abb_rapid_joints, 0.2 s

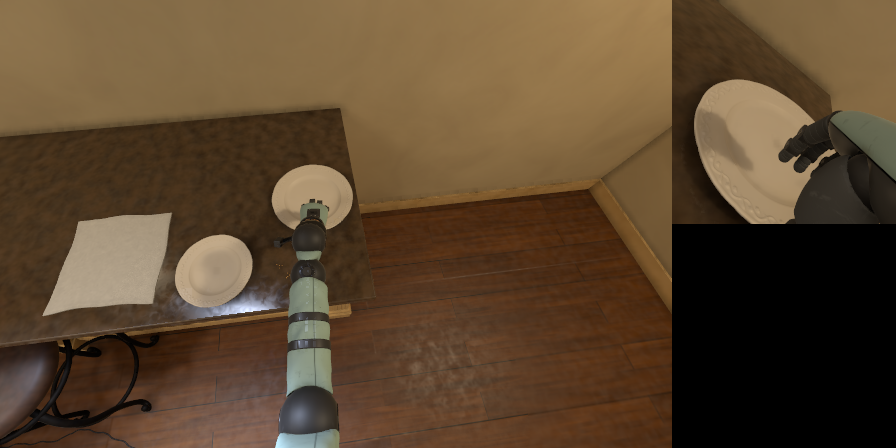R joints -12 26 68 2 -49 -3, 645 144 226, 13 -1 -99, 97 21 13, 87, tips 15 -4 124, 25 97 125, 5 98 125, -15 98 122, -38 93 108. Torso joints 552. Base. Head 9 62. Camera 264 10 979, 47 7 -88, 15 -99 0
MoveAbsJ [-12.3,25.5,68.3,2.5,-49.3,-3.1], vmax, fine, tool0;
g_MoveTo 86.7;
Set_thumb [15.5,-4.2,124.2];
Set_index [25.1,97.1,125.3];
Set_middle [5.0,97.9,125.2];
Set_ring [-15.3,97.6,121.7];
Set_little [-37.6,92.5,107.7];
Set_torso [551.6];
Set_base [0.0,0.0,0.0];
Set_head [8.7,61.9];

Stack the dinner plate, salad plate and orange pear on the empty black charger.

MoveAbsJ [-8.8,31.3,56.9,-5.1,-48.6,-2.3], vmax, fine, tool0;
g_MoveTo 87.2;
Set_thumb [15.3,-4.6,124.1];
Set_index [25.3,97.4,125.2];
Set_middle [5.0,97.7,125.2];
Set_ring [-15.4,97.3,121.7];
Set_little [-38.6,95.8,105.9];
Set_base [-0.2,0.1,0.0];
Set_head [8.8,61.8];
